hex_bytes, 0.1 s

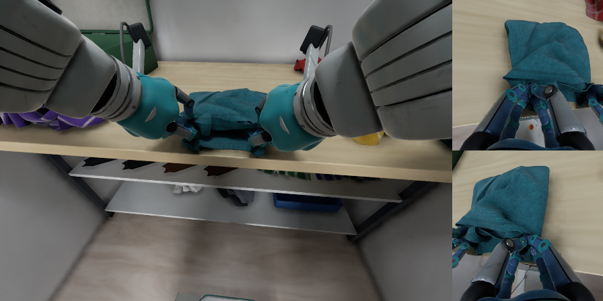R 67 162 233, -18 70 69, 57 65 -50, 0, tips 0 -4 123, 5 0 125, 0 9 122, -10 0 122. L -76 162 252, 30 70 65, 66 -64 40, 1, tips 0 11 125, 6 0 125, 0 -4 125, -11 0 121. Base. Head 5 42. Camera 1000, 0 67 74, 100 0 0

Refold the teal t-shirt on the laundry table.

7F48047F67EB7F2805FAE8006EC86D95B8008B380093A8996CC8008937F67F37F280B7F77FCFFF80091386695A8008B38006AC8B26E080088C800800800800800
